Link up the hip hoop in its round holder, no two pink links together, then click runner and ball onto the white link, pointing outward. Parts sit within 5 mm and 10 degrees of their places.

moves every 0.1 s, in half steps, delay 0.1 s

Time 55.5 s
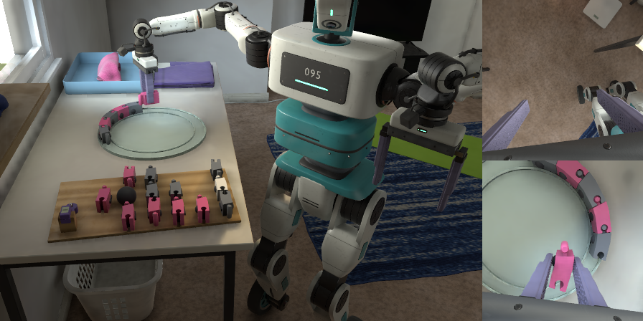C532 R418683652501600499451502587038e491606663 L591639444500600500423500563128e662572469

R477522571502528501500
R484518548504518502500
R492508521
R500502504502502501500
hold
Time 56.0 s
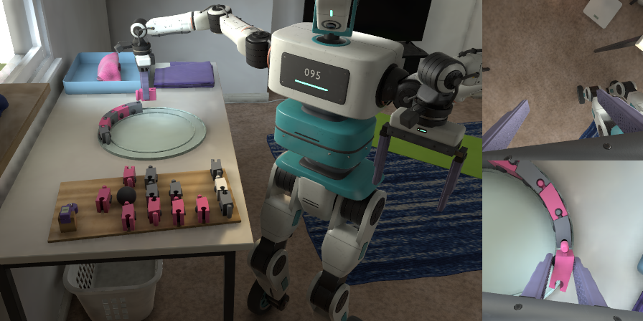C532 R413688668500600500471500596038e487608661 L591639444500600500423500563128e662573469

hold
R501504498
R503510499
R502518501
R500524500
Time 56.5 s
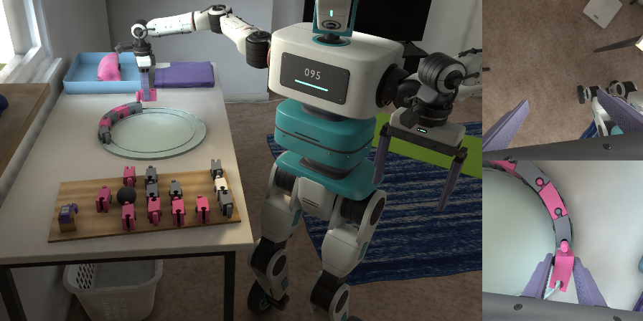C532 R413689668500600500471500596038e487608661 L591639444500600500423500563128e662573469

R498536499500498500500
R498544499
R498540499
R498532499
R500518500
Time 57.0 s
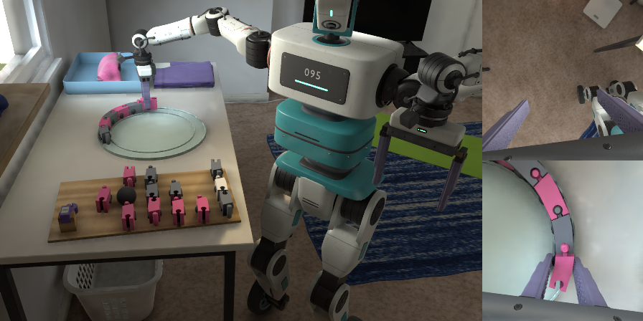C532 R413698668500600500471500596038e485610660 L591639444500600500423500563128e662573469

hold
R500502500
hold
R500502500500500500512
hold
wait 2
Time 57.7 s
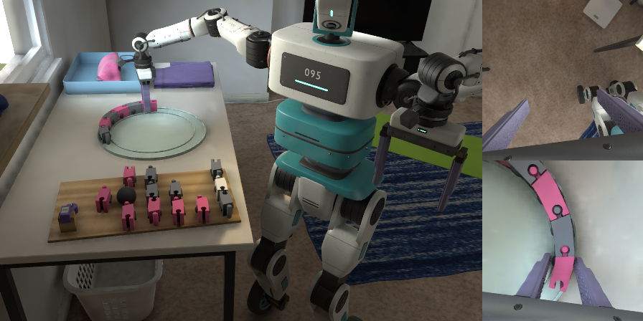C532 R413701668500600500471500596050e484611660 L591639444500600500423500563128e662573469

R500494500
R500464500e509496504
R502432496e516488508
R510426474500492500500e522482510
R519438447500486500500
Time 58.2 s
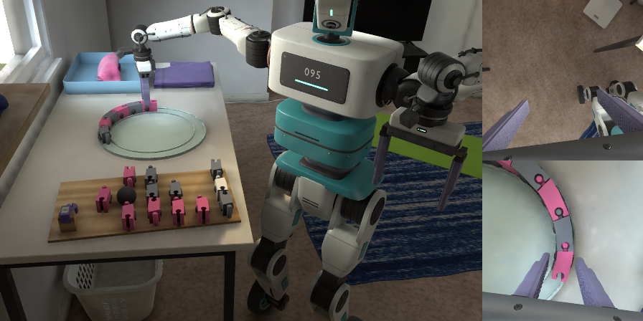C532 R413691667500600500470500595050e486609661 L591638444500600500423500563128e662572469

R528458423500480500500
R533476407499474497500
R538492398499472497500e517496506
R540500397498472499500e513500504
R540500397498472499500e504502502
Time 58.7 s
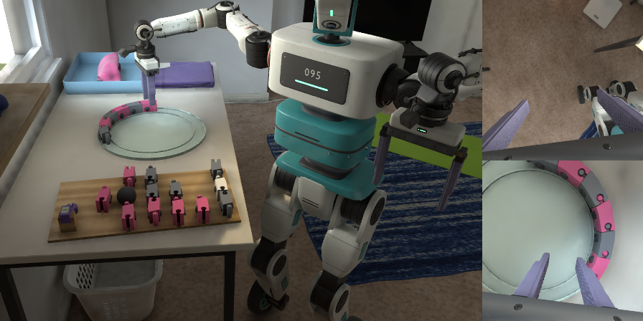C532 R421683644500600500450499586050e493605663 L591639444500600500423500563128e662572469

R542500398498474499500
R543500396498474499500
R546502400498472499500
R546500400498472499500e477506491
R546500400498474499500e468508487
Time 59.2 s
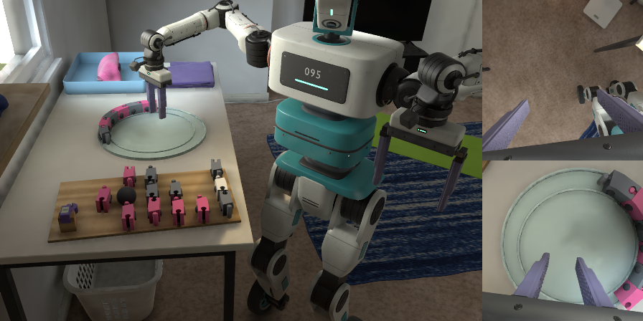C532 R433683616499600500429499570050e492604663 L591639444500600500423500563128e662572469

R545500402499474497500e458506482
R548500403499474497500e451508477
R549500402498474499500e447510472
R551500403498474499500e439510464
R551500403498474499500e430512451
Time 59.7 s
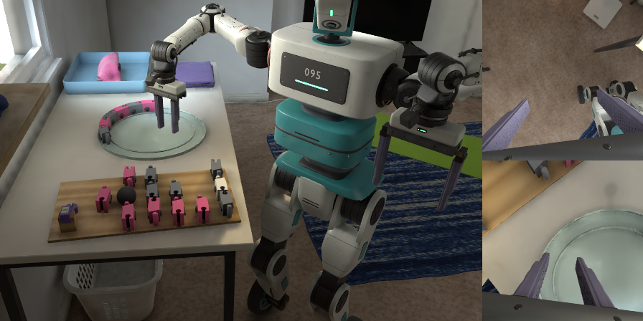C532 R446683589500600500414500551050e480606658 L591639444500600500423500563128e662572469

R552500405498474499500e429512444
R552500405498474499500e425516433
R555500404498474499500
R555500404498474499500
R556500407500474500500
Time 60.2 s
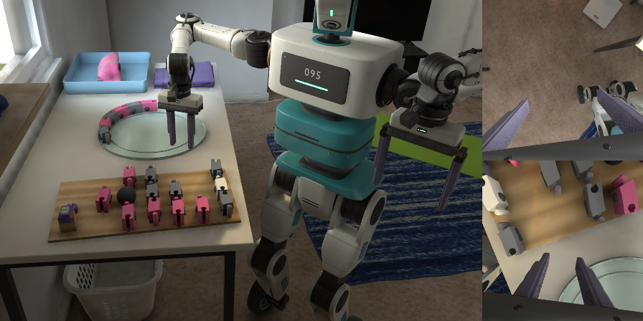C532 R461683563500600500404500528050e460610641 L591639444500600500423500563128e662573469

R556500407500474500500
R557500408498474499500e450512378
R559498409498476499500
R560498407498476499500
R560500407499474497500
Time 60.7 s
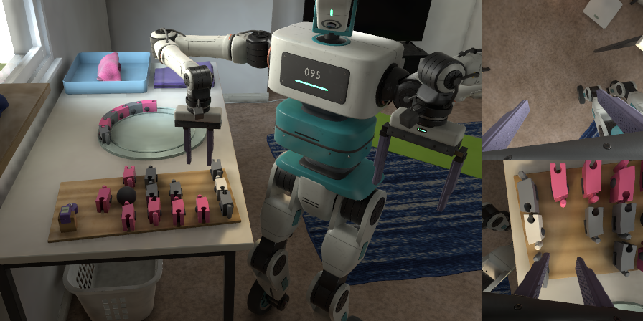C532 R476682538500600500400500504050e444615608 L591639444500600500423500563128e662572469

R559504409498474499500
R560512411498476499500
R560522416500478500500
R550528428498482499500
R536528448498486499500
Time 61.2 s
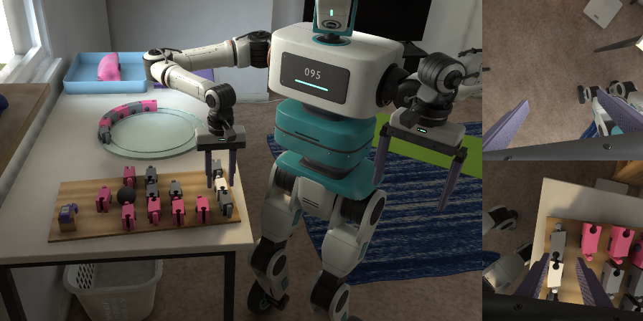C532 R492686513500600501402500482050e444620574 L591639444500600500423500563128e662572469

R519518474498492499500e509504471
hold
hold
hold
R499526502
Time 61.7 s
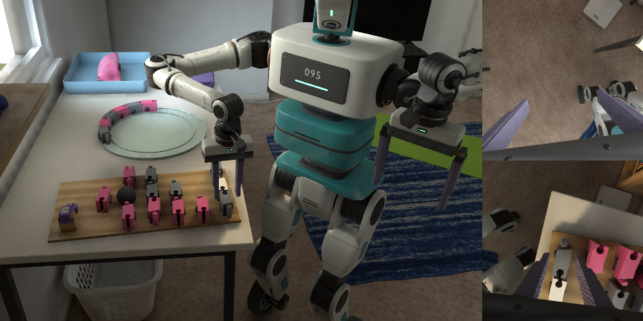C532 R496689508500600500403500477050e446621565 L591639444500600500423500563128e662573469

R499550502499498502500
R497550501
R500538500
R500522500
hold
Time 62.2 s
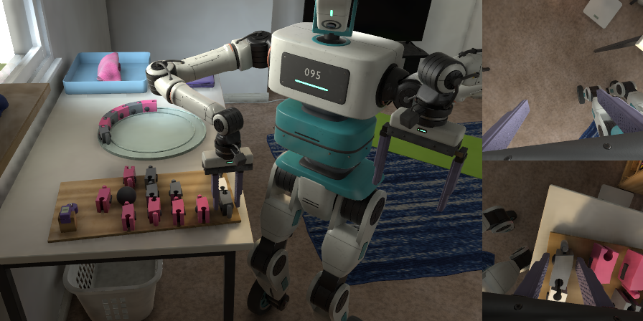C532 R496699509500600500403500476050e447626566 L591639444500600500423500563128e662573469

hold
R500498500500500500460
R500498500500500500460
R500500500500500500460
R500500500500500500460
R500496500500500500490
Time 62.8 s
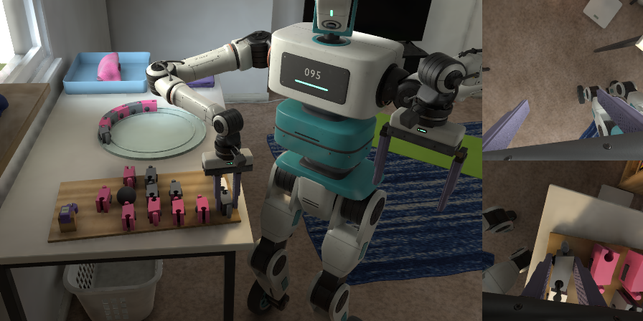C532 R496699509500600500403500476038e447626566 L591639444500600500423500563128e662573469

R500478500500500500490
R500456500500500500490
R500444500
R497442505500502500500
R483450525500508500500
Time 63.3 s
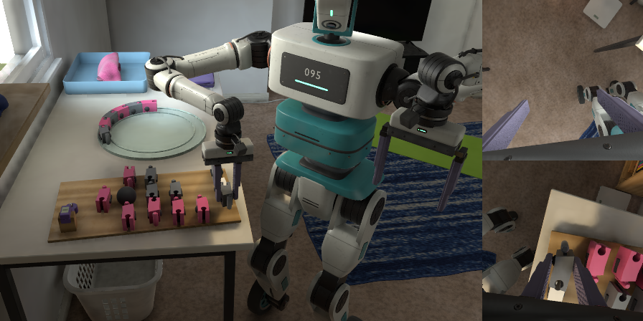C532 R496690509500600499403500476038e446623566 L591639444500600500423500563128e662573469

R466462548500516500500
R452476568501522498500
R441488581501526498500
R441496587502530501500
R442500590502530501500e501484623
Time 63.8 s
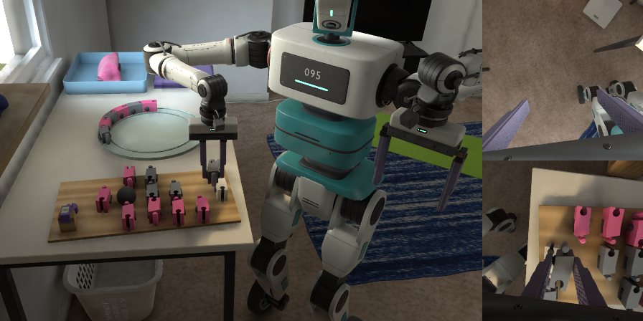C532 R484682525500600499400500495038e442618585 L591639444500600500423500563128e662573469

R442500590502530501500
R443500590502530501500
R445502591502530501500
R445502591501530498500
R447500592501530498500
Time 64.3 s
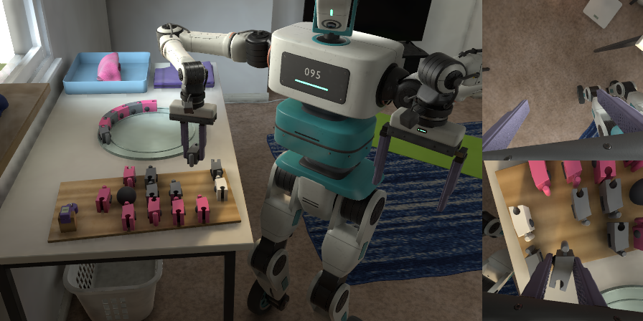C532 R469682550500600499403500523038e447614619 L591639444500600500423500563128e662572469

R449500593502532501500
R451500594502532501500
R452500595502532501500
R454500596502532501500e581488576
R455500598502532501500
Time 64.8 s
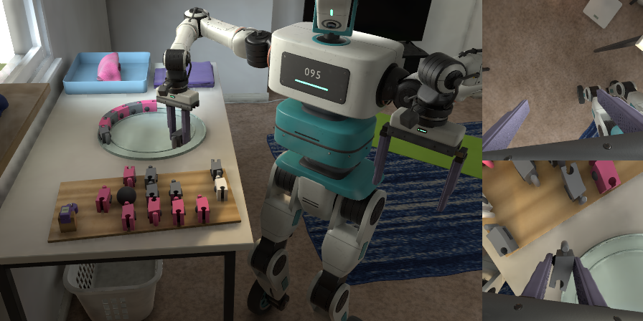C532 R455683576500600499414501551038e466608648 L591639444500600500423500563128e662572469

R456500596500532500500
R460500598500532500500
R460500598502532501500
R461500599502532501500e560494527
R463500600502532501500e554500521
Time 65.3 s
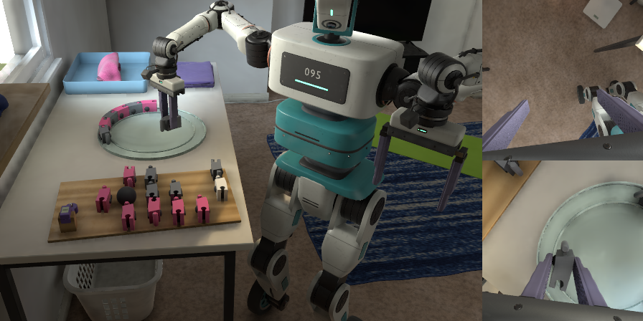C532 R444683602500600499434501575038e488604661 L591639444500600500423500563128e662572469

R465500601502534501500
R470502601502534501500
R471500602502534501500
R471500602500534500500e526500506
R473500602500534500500e520504505
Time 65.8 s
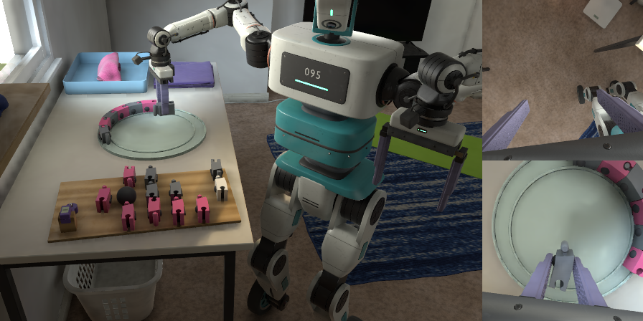C532 R435683630500600499461501592038e500603665 L591639444500600500423500563128e662572469

R477500604502534501500e512506503
R479502605502534501500e510504503
R481510604502534501500e502504501
R484516599503532499500e494506499
R485522582503526499500e492510498
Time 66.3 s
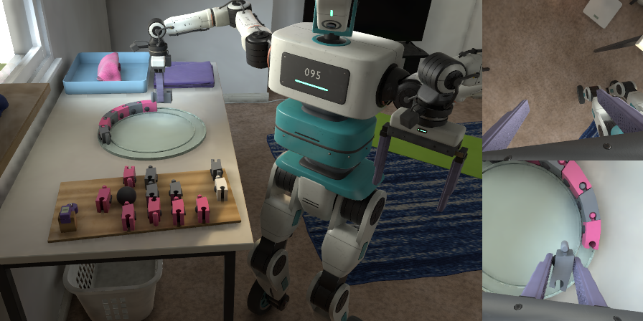C532 R429684659500600499492501600038e503604666 L591638444500600500423500563128e662573469

R490524562502520501500
R495514533502512501500
R497504510
hold
hold
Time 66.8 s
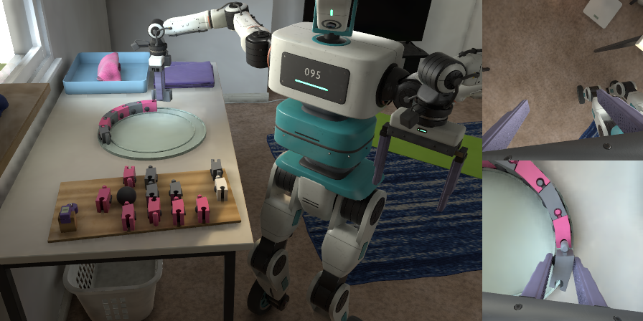C532 R428688670500600499505501600038e501606666 L591639444500600500423500563128e662572469

R501500498500498500500
R503502499
R503512499
R500524500
R498536499
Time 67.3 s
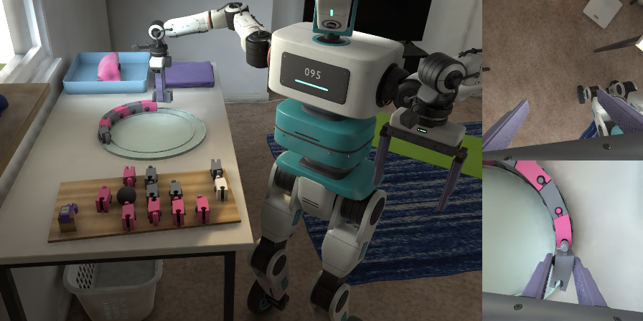C532 R428690670500600500504500600038e502607666 L591639444500600500423500563128e662572469

R498544499
R497540501
R497532501
R498518499
hold
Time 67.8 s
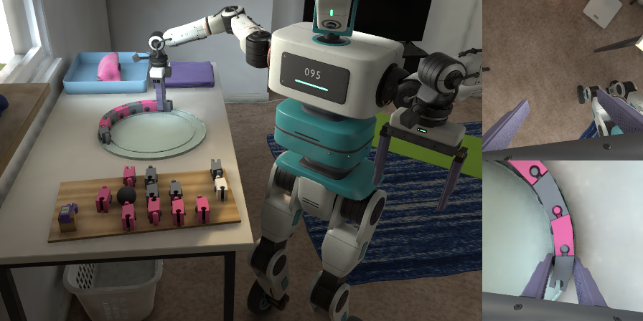C532 R428700670500600499504501600038e499609666 L591639444500600500423500563128e662572469

hold
R502500501500500500512
hold
hold
hold
R500494500e502504501
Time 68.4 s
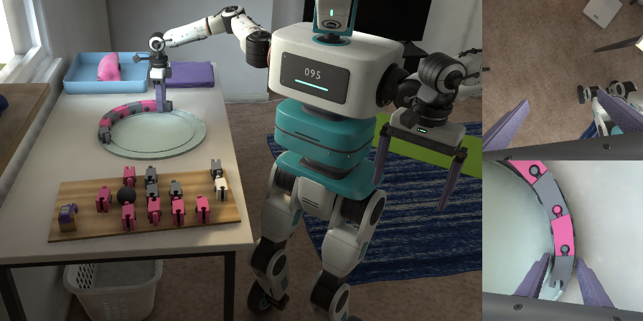C532 R428700670500600500504500600050e499610666 L591639444500600500423500563128e662572469

R500464500e508492502
R500434496e514478502
R502428472500506500500e514476502
R502440445500512500500e511476501
R500460420500516500500e503482499
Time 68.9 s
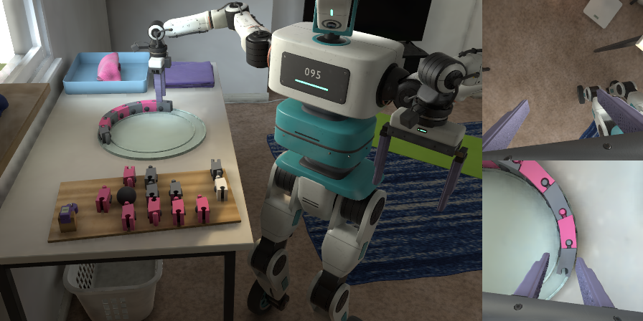C532 R428687666499600500507500600050e502606666 L591639444500600500423500563128e662572469

R502478403501520498500e488492497
R502490394500522500500
R502498394498522499500
R502500394498522499500
R500500394498522499500
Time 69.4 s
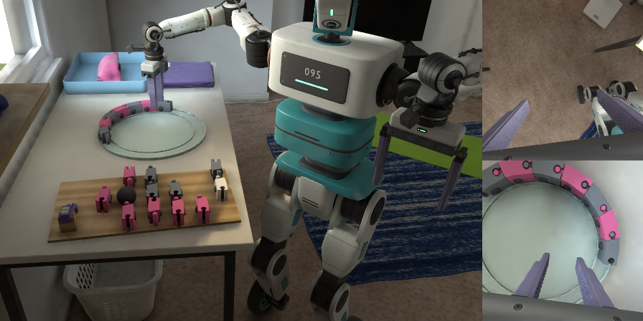C532 R428683639500600500526500597050e499603665 L591639444500600500423500563128e662572469

R502502394498522499500e456508486
R502500394498522499500e452514484
R502500394500524500500
R502500394500524500500
R502500394498522499500
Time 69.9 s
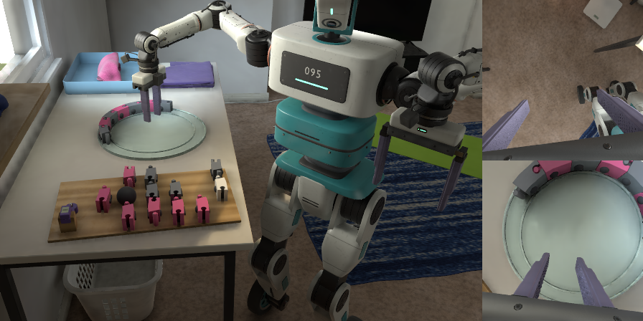C532 R429683610500600501546500589050e486604660 L591639444500600500423500563128e662572469

R502500394498522499500
R502500394500522500500
R502500394500522500500
R502500394497524501500
R501500396497524501500
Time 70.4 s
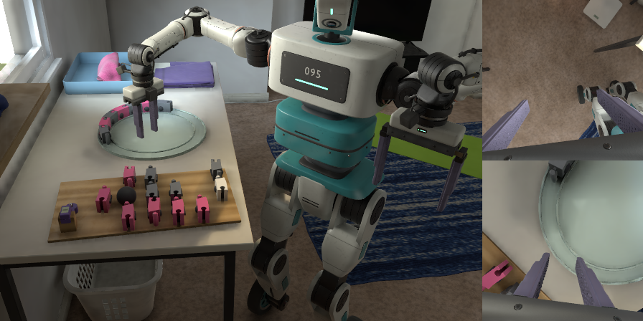C532 R429683581500600500563500577050e467607648 L591639444500600500423500563128e662572469

R501500396500522500500
R502500394500522500500
R502500394500522500500
R502500394499522502500
R502500394499522502500
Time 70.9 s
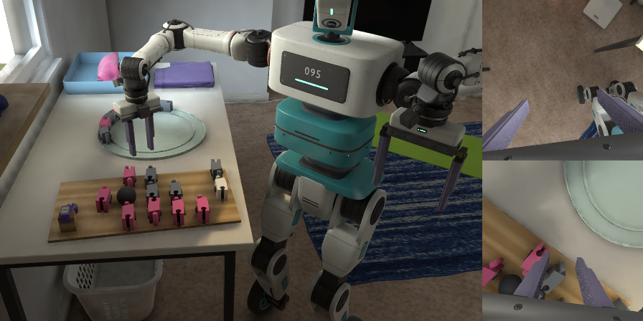C532 R429683552500600501578499562050e450613627 L591639444500600500423500563128e662572469

R502500394498522499500
R502500394498522499500e474506401
R501500396499522502500
R501498396499522502500
R502502394499522502500
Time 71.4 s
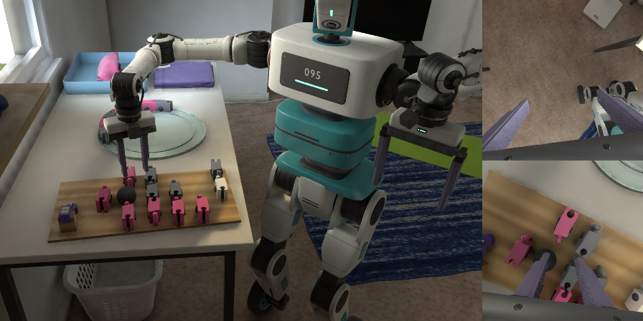C532 R430683523500600501590500544050e442616600 L591639444500600500423500563128e662572469

R501512396497522501500
R501522401497520501500
R501530419499518502500
R500530440499512502500
R499518469497506501500
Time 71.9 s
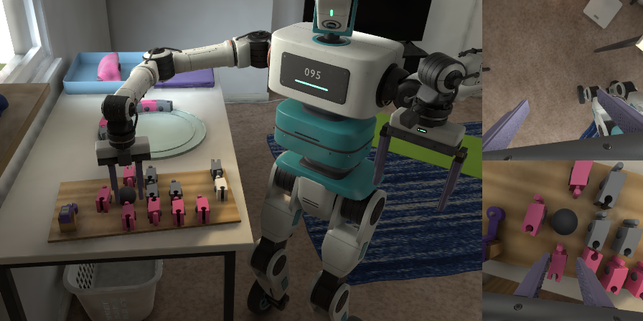C532 R430688498500600501596500527050e444619573 L591639444500600500423500563128e662572469

R500506491
hold
R500500500500500500500
R500500500
hold
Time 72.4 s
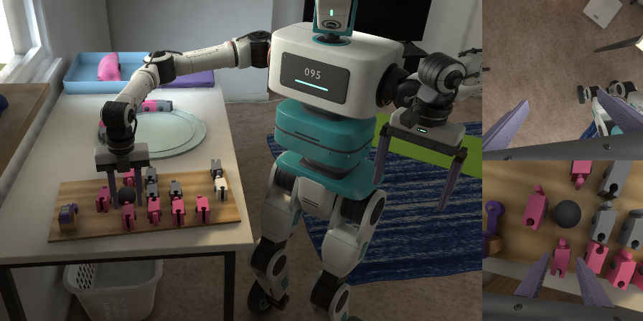C532 R430689495500600500597500525050e445620569 L591639444500600500423500563128e662572469

R499504502
R496524500
R494546499
R496550498
R498540499
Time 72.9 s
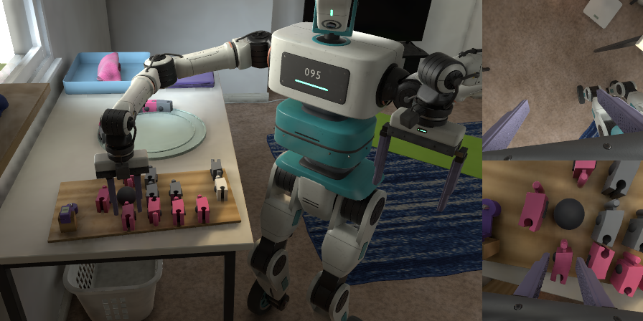C532 R429696495500600500597500525050e445622569 L591639444500600500423500563128e662572469

R499520502
hold
R500500500
R500500500500500500460
R500500500500500500460
R500500500500500500460
hold
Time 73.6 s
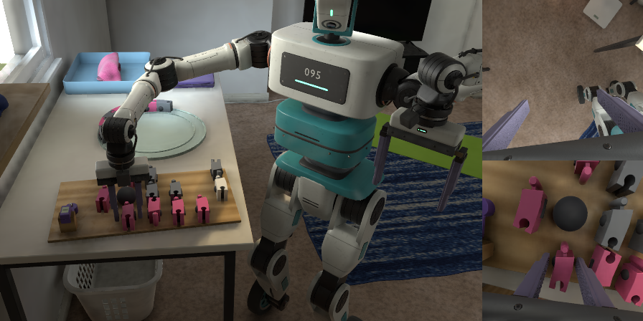C532 R429700495500600500597500525050e446625569 L591639444500600500423500563128e662572469

R500500500500500500460
R500500500500500500490
R500496500500500500490
R500478500500500500490
R500456500
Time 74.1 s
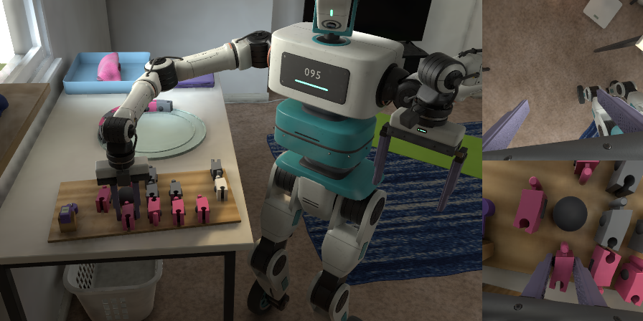C532 R429699496500600500597500525038e446625569 L591639444500600500423500563128e662572469

R500442500
R500440504
R503450530501496498500
R505462560501492498500
R505476587500486500500
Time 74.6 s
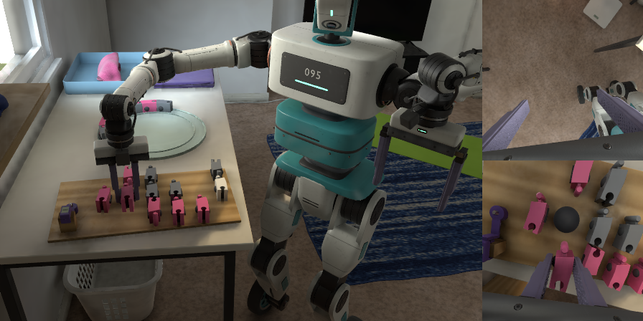C532 R430685500500600500596500527038e444619572 L591639444500600500423500563128e662572469

R506486603500484500500
R509496611501484498500
R509500611503482499500
R509500611503482499500
R509500611501482498500
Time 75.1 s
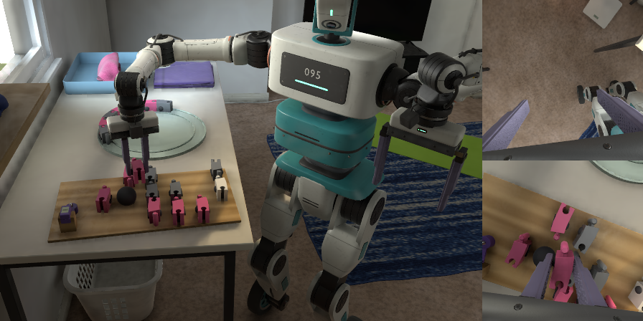C532 R432682528499600500591501541038e442617600 L591639444500600500423500563128e662573469

R509502611501482498500
R507502610501484498500
R507500610501484498500
R509500611503482499500
R507500610503482499500
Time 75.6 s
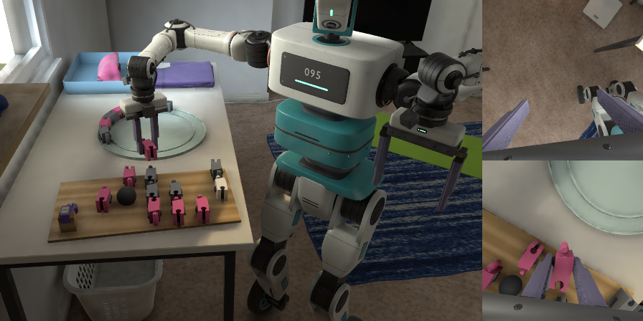C532 R434682558500600499583501556038e452613629 L591639444500600500423500563128e662573469

R507500610501484498500
R507500610500484500500e575482580
R509500611500482500500e584484575
R508500608500482500500
R507500610503484499500
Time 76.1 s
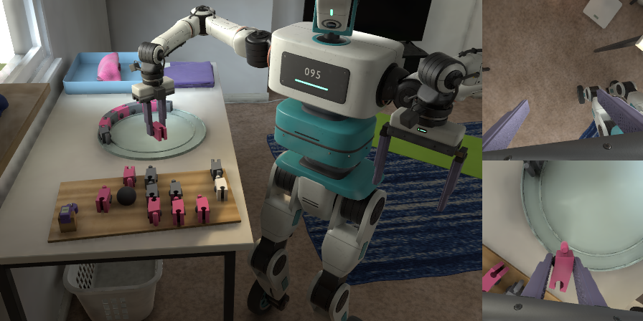C532 R436682589500600499573501569038e472607652 L591638444500600500423500563128e662572469

R509500611503484499500
R507498610500482500500
R507498610500482500500e581490530
R507500610502482501500e576500526
R507500610502482501500
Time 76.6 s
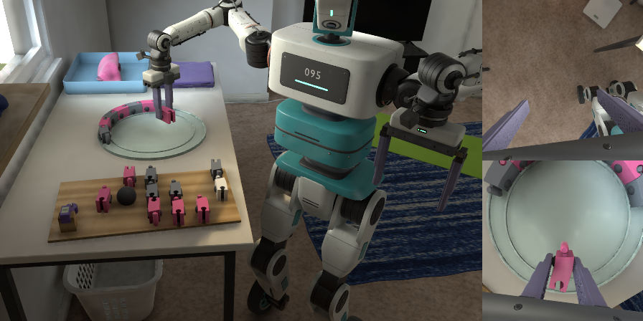C532 R439682619500600499561500579038e495602664 L591639444500600500423500563128e662573469

R507500610500482500500
R507500610501484498500
R507502610503484499500e546502506
R507508610502482501500e538510505
R508516604502482501500e531514504
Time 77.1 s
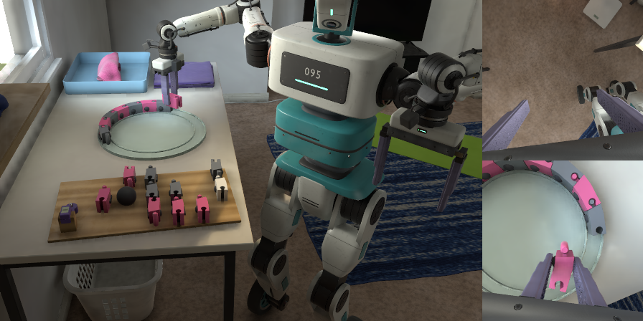C532 R441683649500600500548500588038e511601667 L591639444500600500423500563128e662572469

R507520588502486501500
R504522566502490501500
R502514537502494501500
hold
hold
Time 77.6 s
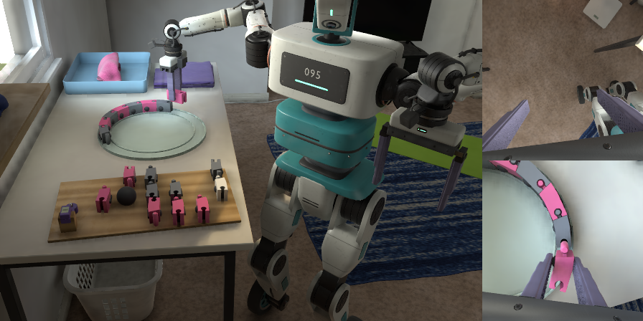C532 R442687667500600500539500592038e516604668 L591639444500600500423500563128e662572469

hold
R499506497
R499512497
R499518497
R501524498498500499500
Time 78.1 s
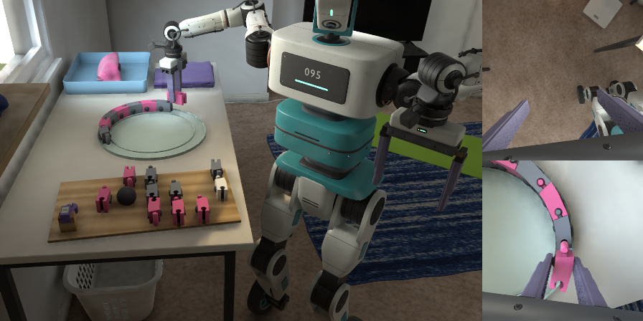C532 R442689666500600500539500592038e516604668 L591639444500600500423500563128e662572469

R500536500
R500544500
R499542502
R500532500e491518500
R500516500
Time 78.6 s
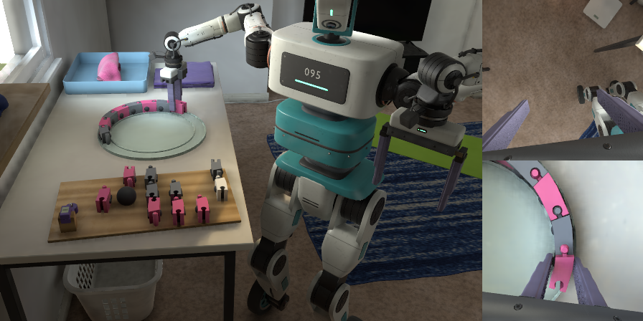C532 R442699666500600499539500592038e514607668 L591639444500600500423500563128e662572469

R500504500
hold
hold
R500502500500500500512
hold
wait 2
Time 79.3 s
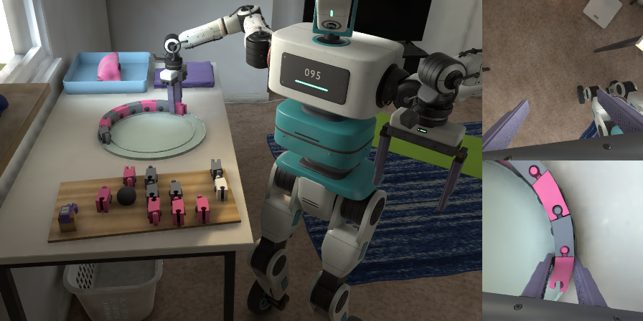C532 R442700666500600500539500592038e513609668 L591639444500600500423500563128e662573469

R500500500
hold
R500480500
R500446500
R498428486500504500500e507472499
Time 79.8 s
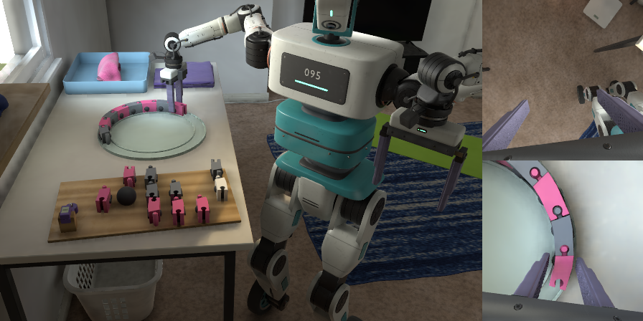C532 R442697666500600499539500592050e514608668 L591639444500600500423500563128e662573469

R493432459501508498500e503480499
R488450432501514498500
R485470411500520500500
R484484399500522500500
R483494397500522500500e454498494
